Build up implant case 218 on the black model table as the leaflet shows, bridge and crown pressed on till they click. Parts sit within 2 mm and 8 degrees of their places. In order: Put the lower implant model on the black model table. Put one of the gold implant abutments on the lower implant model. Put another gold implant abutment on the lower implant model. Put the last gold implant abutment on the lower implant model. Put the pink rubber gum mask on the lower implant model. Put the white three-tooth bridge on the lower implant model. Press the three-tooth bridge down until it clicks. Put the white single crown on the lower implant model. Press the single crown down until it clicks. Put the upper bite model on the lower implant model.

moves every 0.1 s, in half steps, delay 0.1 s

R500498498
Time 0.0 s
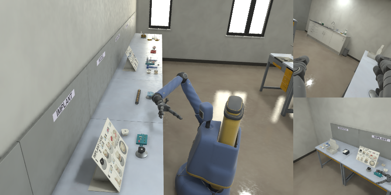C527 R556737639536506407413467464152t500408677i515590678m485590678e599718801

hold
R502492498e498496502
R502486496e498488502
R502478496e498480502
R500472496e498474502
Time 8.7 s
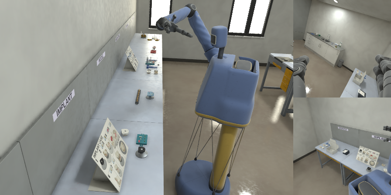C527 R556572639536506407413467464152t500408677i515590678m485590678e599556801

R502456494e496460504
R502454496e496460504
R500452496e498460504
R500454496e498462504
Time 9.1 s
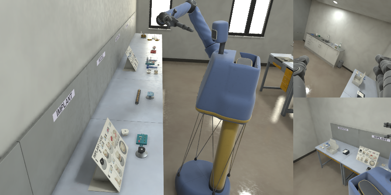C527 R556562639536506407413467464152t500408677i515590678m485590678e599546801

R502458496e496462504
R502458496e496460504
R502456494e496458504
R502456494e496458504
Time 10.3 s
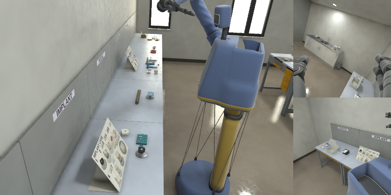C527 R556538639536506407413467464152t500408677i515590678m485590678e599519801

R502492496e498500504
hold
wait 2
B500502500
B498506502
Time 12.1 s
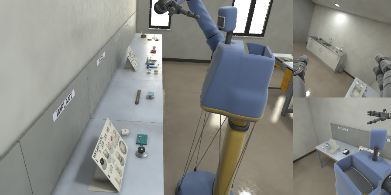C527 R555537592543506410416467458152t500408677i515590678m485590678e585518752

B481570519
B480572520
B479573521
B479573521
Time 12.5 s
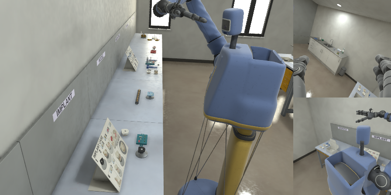C527 R557537552549506413418467452152t500408677i515590678m485590678e578518718

B479574521
B479574520
B479573520
B479572520
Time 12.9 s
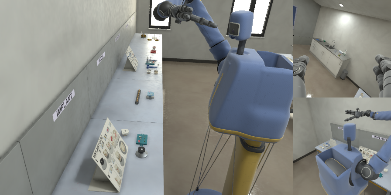C527 R562537515554506416421467448152t500408677i515590678m485590678e573518682

B480570520
B481568519
B482565518
B483562517
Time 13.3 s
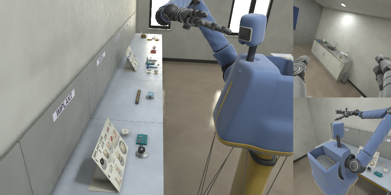C527 R568537479558506419425467443152t500408677i515590678m485590678e570518647

B484558516
B485553515
B486549514
B488544513
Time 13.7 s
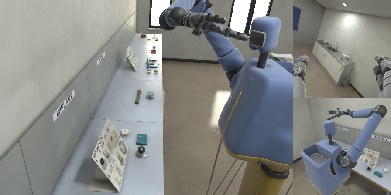C527 R575537449562506422427467440152t500408677i515590678m485590678e568518617

B489539511
B491533509
B493527507
B495520506
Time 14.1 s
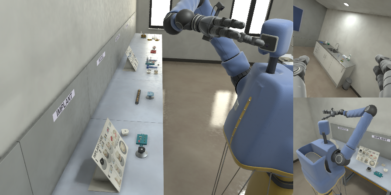C527 R581537429565506424429467437152t500408677i515590678m485590678e568518597

B496514504
B498508502
hold
hold
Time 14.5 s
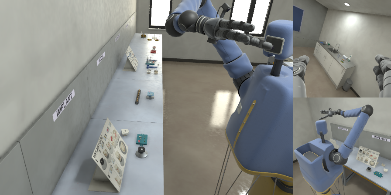C527 R583537422566506425430467436152t500408677i515590678m485590678e568518589

hold
hold
hold
hold
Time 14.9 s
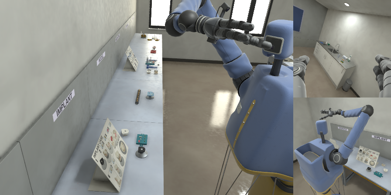C527 R583537423566506425430467437152t500408677i515590678m485590678e568518589

hold
hold
hold
R495514516513502493500t500507500i500493500m500493500
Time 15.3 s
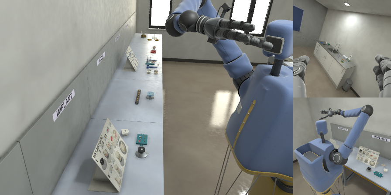C527 R583537422566506425430467436152t500408677i515590678m485590678e568518589

R485532533525504484500t500512500i500488500m500488500
R476544550536506477500t500511500i500489500m500489500
R471552558542506473500t500509499i500490499m500490499e502518554
R466562569549510470500t500507499i500490499m500490499e507516561
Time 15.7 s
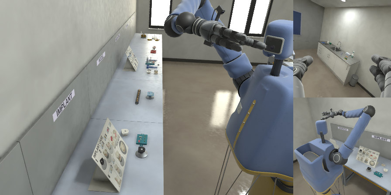C527 R580542429565511424426484435138t500419677i515579679m485579679e568520596

R462570575555514466500t500506500i500489500m500489500e511518567
R459574581559516465500t500506500i500488500m500488500e514522571
R459576583559518465500t500507500i500488500m500488500e517522568
R459574583559522465500t500508500i500488500m500488500e523518566
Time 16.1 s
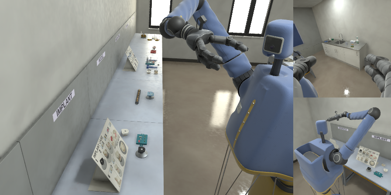C527 R571557445562523425422527443118t500427677i515567678m485567678e571523609

R459574583559524465500t500508500i500495500m500495500e525514562
R459574583557526467500t500508500i500495500m500495500e529512557
R459576583557528467500t500509500i500496500m500496500e534508551
R459574583557530467500t500509500e532514555
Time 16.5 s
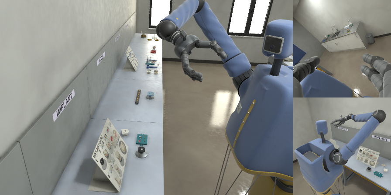C527 R561574463558537428428564475098t500436677i515557678m485557678e576527622

R459574583555534468500t500504500i500494500m500494500e525524560
R457574583553536468500t500499500i500499500m500499500e521534566
R457576583553538470500t500501500e523530558
R457576583553540470500t500507500i500495500m500495500e524526552
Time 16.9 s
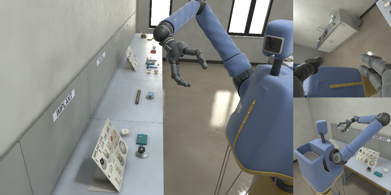C527 R552590481552550431446582519086t500443677i515552678m485552678e581532635

R459574581550542472500t500516499i500488499m500488499e524522546
R459574581550544474500t500502500i500499500m500499500e523522542
R459574583548546474500t500496500i500505500m500505500e521518534
R459574583546550476500e516520529
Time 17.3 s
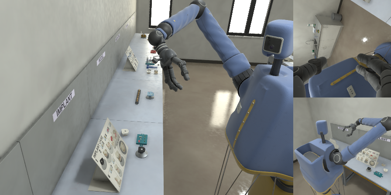C527 R542607500545563437477577560069t500453676i515545678m485545678e585538645

R457574583546552476500e508522529
R457574583546552478500t500499500e506518523
R455576583544554480500e503518516
R457576581542556481500e501518516
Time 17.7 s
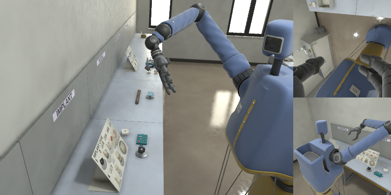C527 R533623518537573443517555582084t500446677i515553678m485552678e586544652

R457574581540556481500e494526520
R457574583538558483500e492530519
R457576583535560485500e496530520
R457576583535562487500e490542523
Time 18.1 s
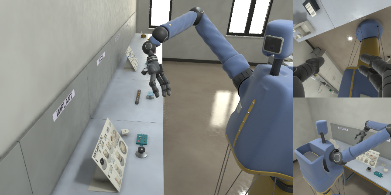C527 R524640536528582450558527577085t500446677i515553678m485553678e586551658

R457576583533564487500
R455576583531564488500
R455576583529564490500
R455574581527564492500
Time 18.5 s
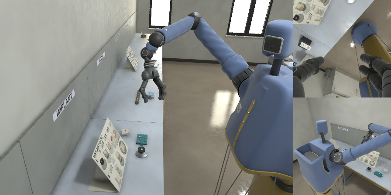C527 R516654552519589458586507551085t500446677i515553678m485553678e585559663

R457572579525564494500
R460568575520562496500e494558530
R460566571518562497500e491582537
R462564571516560499500e493576532
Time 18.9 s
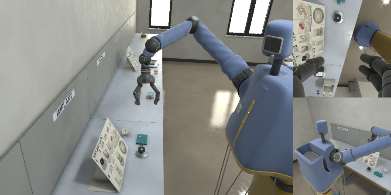C527 R505672572507594468600493502085t500446677i515553678m485553678e584568668

R462560567516556499500e496554522
R465554561514552501500e499538516
R467552556512550503500e501532514
R468552554510548505500e503532514
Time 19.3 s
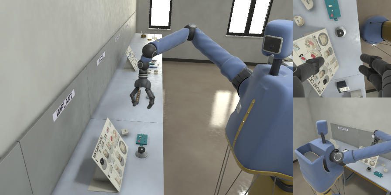C527 R498686587498597476592492462085t500446677i515553678m485553678e583580673

R468552554508548505500e503532514
R469552556506546504500
R470548554506546504500
R468550550506544504500e497556516
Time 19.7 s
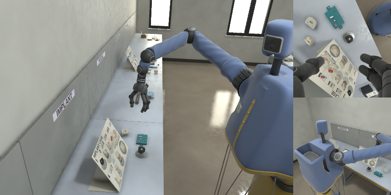C527 R491697599490598483573496432085t500446677i515553678m485553678e584586676

R464552545503542506500e497562516
R464556545502540506500
R462558545501540508500
R458562545501540508500
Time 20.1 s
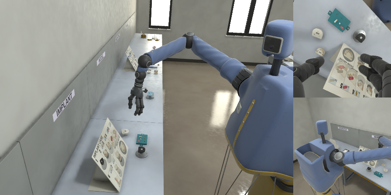C527 R483709610484598489549499413085t500446677i515553678m485553678e583596678

R454566542501538508500
R447572540501538508500e473536492
R443578537499536508500e467538487
R439578533499530508500e461542483
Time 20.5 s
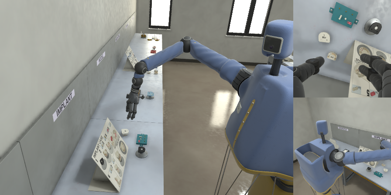C527 R474724619478597495523501403085t500446677i515553678m485553678e579604678

R437578529499526508500e459546481
R436576519499522508500e452546474
R439574513499516508500
R439570507500512506500
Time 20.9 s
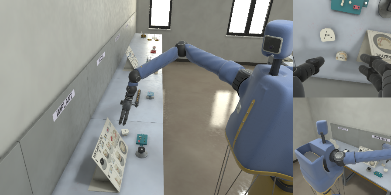C527 R461741626474596499503500400085t500446677i515553678m485553678e571612673

R439568505500508504500
R442562499502504504500
R450554496e453540462
R462538495e464528469
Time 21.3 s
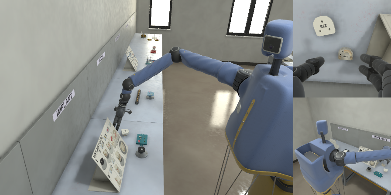C527 R448756628472596501496500400085t500446677i515553678m485553678e561621666

R474524494e474520478
R488510497500500502500
hold
hold
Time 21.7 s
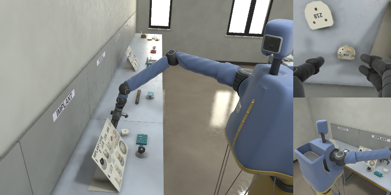C527 R442762628471596501496500400085t500446677i515553678m485553678e555624662

hold
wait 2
R502494496
R504492494
hold
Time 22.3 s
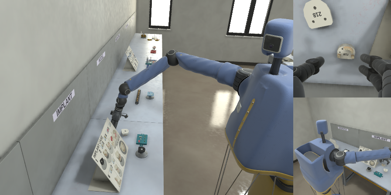C527 R442763628471596501496500400085t500446677i515553678m485553678e555624662

hold
hold
R491512493
R481528488
